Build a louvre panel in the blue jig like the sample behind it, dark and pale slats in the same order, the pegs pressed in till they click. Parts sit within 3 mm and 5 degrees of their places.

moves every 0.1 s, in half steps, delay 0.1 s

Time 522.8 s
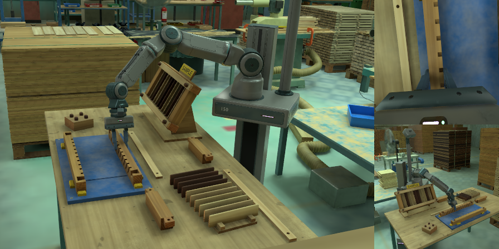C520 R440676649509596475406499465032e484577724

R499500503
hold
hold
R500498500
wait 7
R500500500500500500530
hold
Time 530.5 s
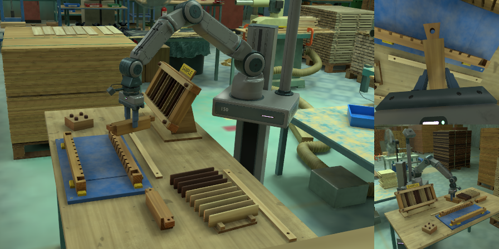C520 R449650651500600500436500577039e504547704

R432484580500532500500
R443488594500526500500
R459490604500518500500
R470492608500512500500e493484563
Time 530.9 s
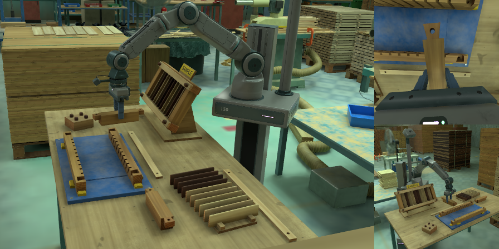C520 R435647668500600500455500589039e500548711

R481496612500508500500
R484496614
R488498613500502500500
R488498613500504500500
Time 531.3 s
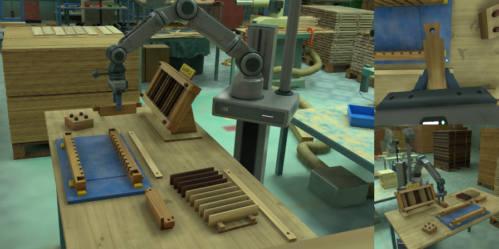C520 R431647692500600500459500591039e499545724

R488498613
R489500610500502500500
R490512598500502500500
R493524581
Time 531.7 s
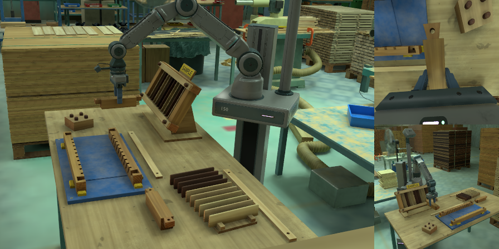C520 R428647716500600500461500592039e500543736

R495538549501502502500
R498542523e486522516
R500528504
hold
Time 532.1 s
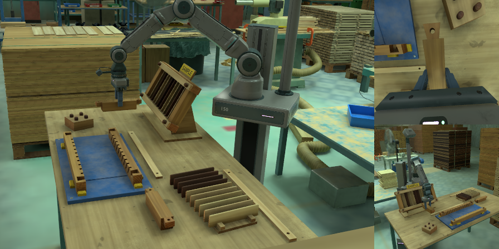C520 R427655725499600500462500592039e498546742

hold
hold
hold
B501500500
B508500499
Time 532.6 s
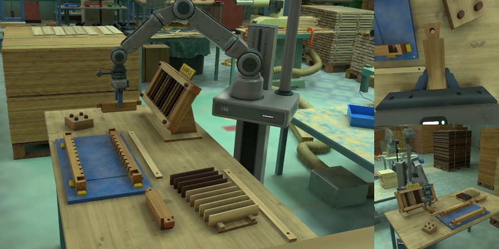C520 R427656725499600500462500592039e497547742

B521500498
B536500497
B548500496
B556500495
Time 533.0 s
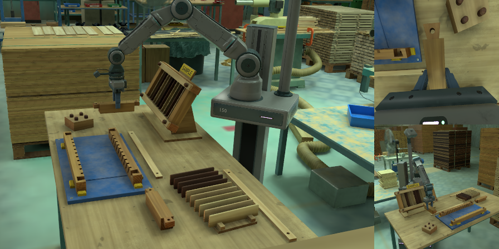C520 R424655719499600500462500593039e494547735

B561500494
B563500494
R500498500 B561499494
B555499494
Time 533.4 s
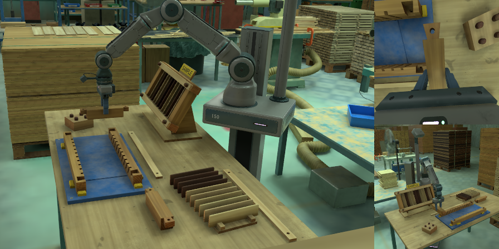C520 R414655697499600500463500593039e484547713

B546500496
B535500499
B521500500
hold
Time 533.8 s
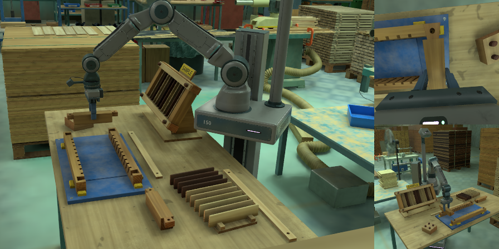C520 R405655681499600500465500594039e476547696

hold
hold
hold
hold
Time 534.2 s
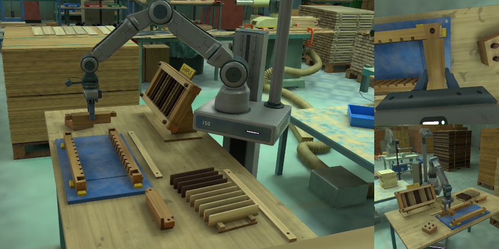C520 R405655680499600500465500594039e475547695

hold
hold
hold
R499506498
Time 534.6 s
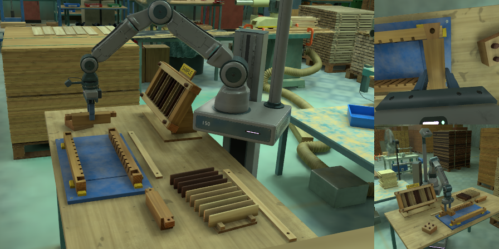C520 R405655680499600500465500594039e475547695

R498514496
R497526495
R497532495
R498524496499500498500
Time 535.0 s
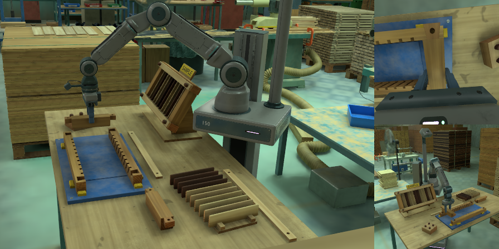C520 R404659679499600500465500594039e474548694

hold
R500498500500500500500
hold
hold
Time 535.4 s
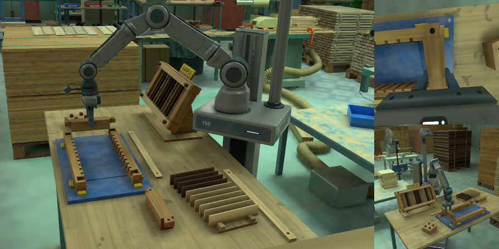C520 R404662679500600500465500594039e472551694

R500504500
R501508502
R501510502
R501510502501498502500
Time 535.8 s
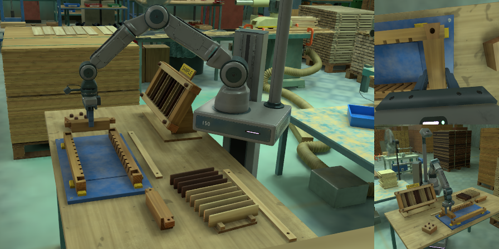C520 R404663679500600500465500594039e472551694

R501510502
R500510500
R500510500
R500510500
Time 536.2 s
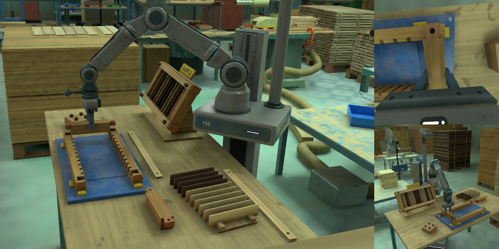C520 R404665679499600500464500593039e471552694

R501510502
R500510500
R500510500
R502510499
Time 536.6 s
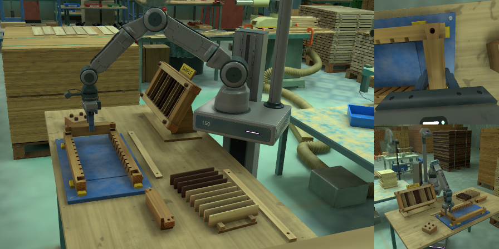C520 R404668679499600500464500593039e471554694

R500510500
R500510500
R500510500
R502510499
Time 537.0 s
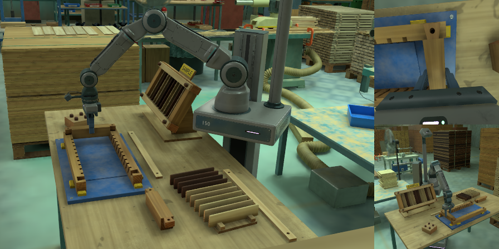C520 R404670679499600500464500593039e470555693

R500510500
R500510500
R500510500
R502510499
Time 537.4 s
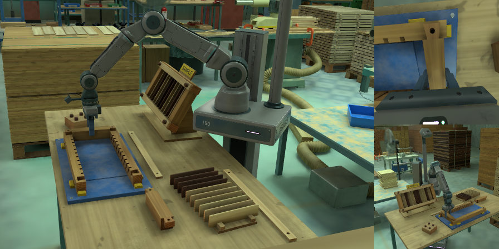C520 R404673679499600500464500593039e469557693

R502510499
R500510500
R500510500
R500508500
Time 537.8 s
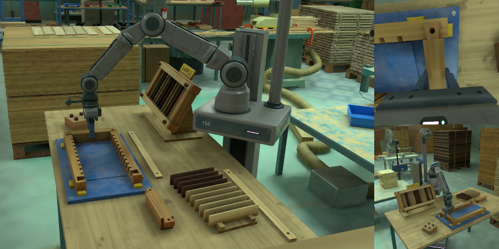C520 R404675679499600500464499593039e468558693

hold
hold
R500502500500500500512
hold
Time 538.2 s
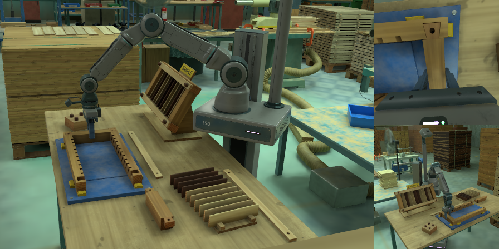C520 R404676679500600500464500593042e468559693

hold
R500488500
R500472500
R500464500
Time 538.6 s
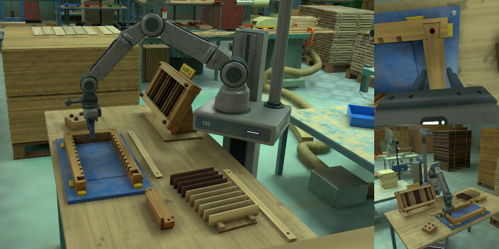C520 R404675679500600500464500593051e468559693

R500464500
R500476500
hold
hold
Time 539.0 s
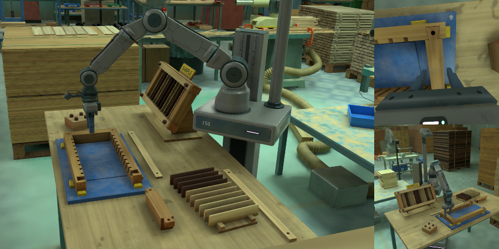C520 R404669679499600500464500593051e470555693

hold
R505478496500500500469
R511458490
R531454472
R552466455e532452482
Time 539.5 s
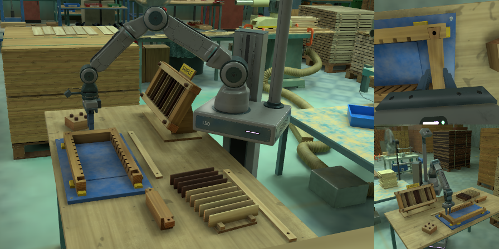C520 R405665678499600500464500593020e472551693

R570482437500498500500e532452474
R581492429e532454465
R588498424500498500500e531458458
R587500422
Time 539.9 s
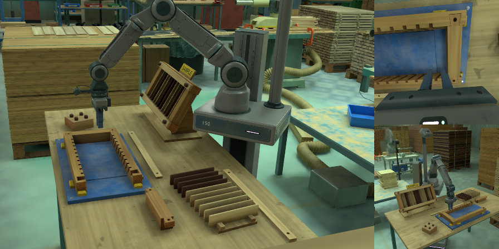C520 R418660666499600500463500593020e479541687

R586500425500498500500
R584500426501496497500
R586500425
R586500425
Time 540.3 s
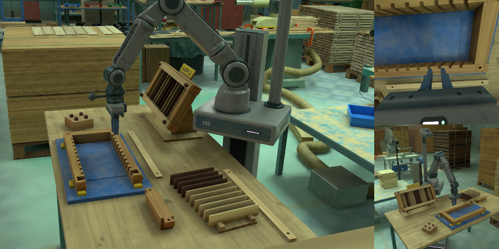C520 R436660650499600500462499592020e485534677

R586500425500498500500
R586500425
R586500425500498500500
R586500425
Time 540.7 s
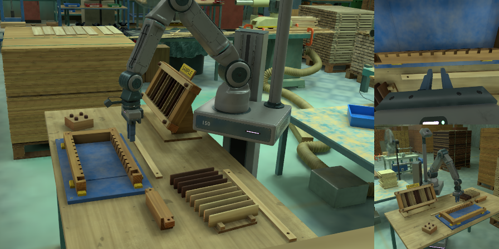C520 R455660634499600501460499592020e493529665

R585500423499498498500e534492455
R586500425499496498500e534494455
R584500426e538494450
R586500425500498500500e541496447
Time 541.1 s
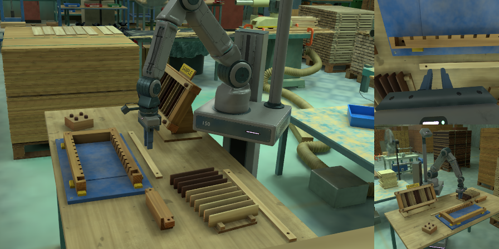C520 R473661618500600500459500591020e501527654

R585502423e541500447
R583500424500498500500e542502449
R584500426
R586500425500498500500
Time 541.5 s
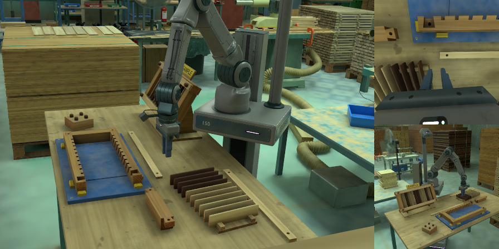C520 R491661602500600500458499591020e510527643

R586502425
R585502423500498500500
R584500426
R582502427499496498500
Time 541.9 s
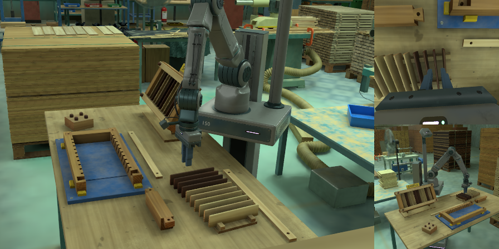C520 R509661586499600501457499590020e520529632

R573514436
R559528447
R537540466
R517544485e502530468
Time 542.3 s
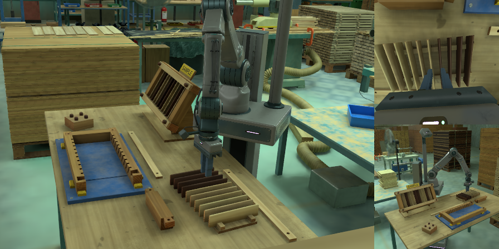C520 R525664573500600501455500589020e528533622

R505528497e496518482
R500510500e497506495
Re498500501
hold
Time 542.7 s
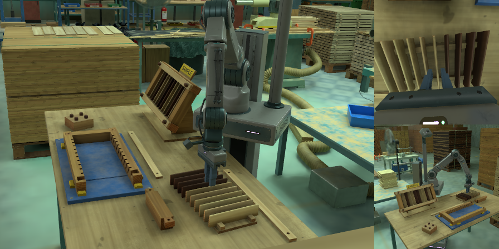C520 R527670570500600500455500589020e528538618

hold
R500514500
R500530500498500501500
R498538501
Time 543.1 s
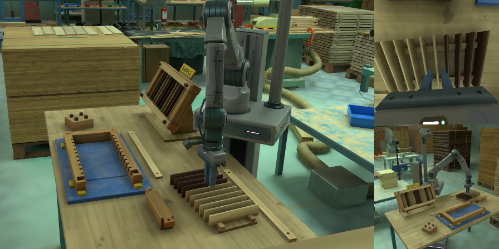C520 R527671570500600500455500589020e528538617

R498534501
R500520500
hold
R500500500
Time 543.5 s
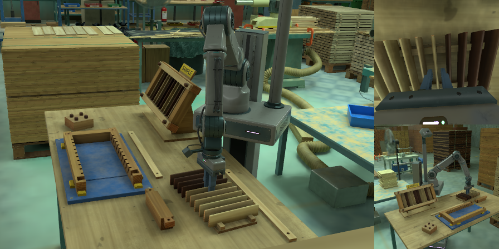C520 R527677570500600499455500589020e528542614

hold
R498500501501498502480
hold
R500500500500500500500
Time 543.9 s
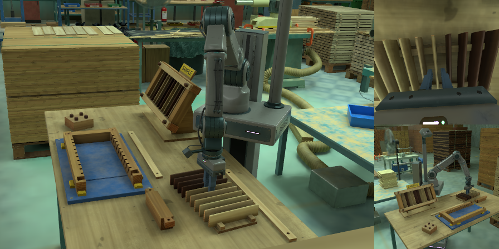C520 R527677570499600500454500589008e528542614

R500500500
R500496500
R500478500
R500458500
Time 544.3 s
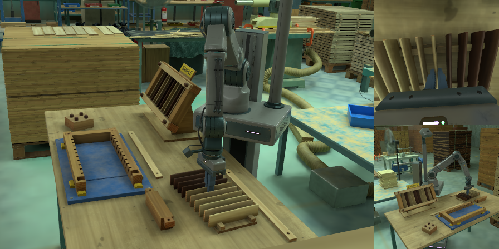C520 R527677570500600500455500589006e528542614

R498438501
R495430504
R477434518503502501500
R454448533506502504500
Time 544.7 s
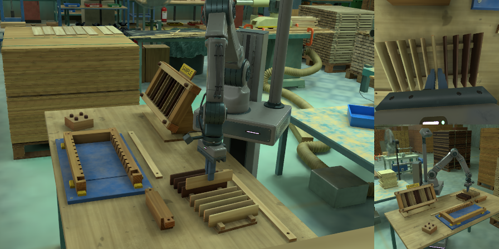C520 R526664571499600499455500589006e529535620

R429468550510502506500e475478536
R413488563512500507500
R405498570512502507500
R403498571512502507500
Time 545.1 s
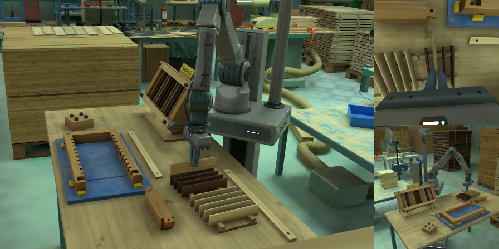C520 R510658582495600507456492589006e525529628

R403496571515502508500
R403496570515502508500
R403498570513502509500
R403498571512502507500
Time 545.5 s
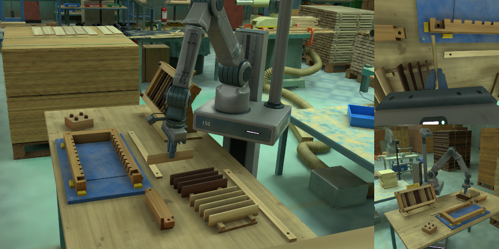C520 R490658597490598517458481589006e519529632

R405496570512502507500
R405496570513502509500e468508516
R405496570513502509500
R404498569512502507500
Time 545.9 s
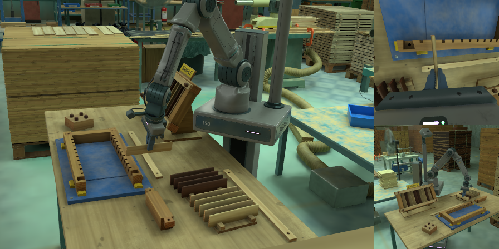C520 R470657612485595526461470587006e512530636

R404498569514502506500
R405496570515502508500
R403496571513502509500
R405496570513502509500
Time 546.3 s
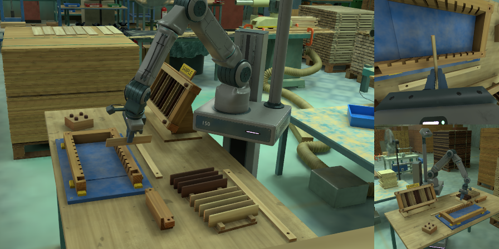C520 R449657627480591535464460584006e505533638

R404496569512502507500
R404496569512502507500
R405496570512502507500e456530515
R407498570513502509500e456534515
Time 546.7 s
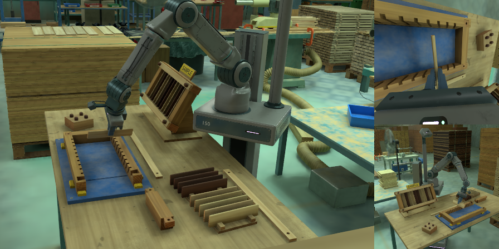C520 R429656642477587544468450581006e497539640

R419510566512502507500
R435522558509500505500
R457530548
R476532534501500502500
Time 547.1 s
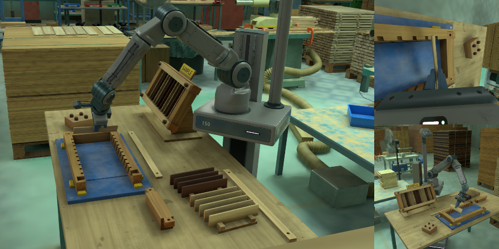C520 R413659655474582551471443577006e487547642

R491520518501500502500
R497508504
hold
hold
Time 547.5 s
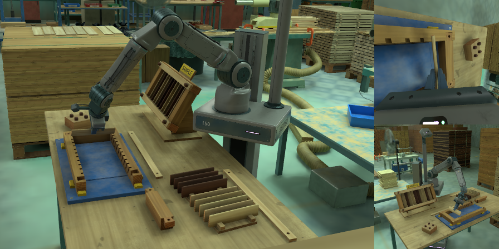C520 R411662658473582551471443577006e484550643

R501504502
R502510504
R499514507500502500500
R496516511
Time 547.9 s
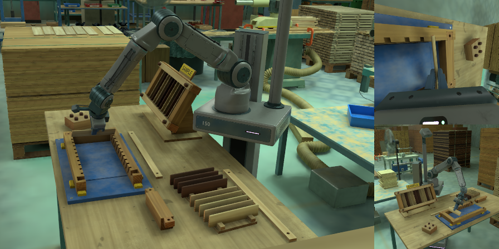C520 R411664659473582551471443577006e484551642

R499516512
R503512510
R500514509
R497520512502500499500
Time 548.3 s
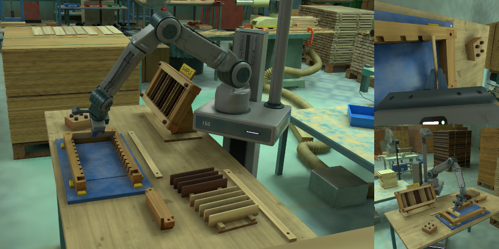C520 R411666661473582551472443577006e483553642

R493528517502504495500
R490534520503506492500
R491534522501506493500
R492530520500504496500
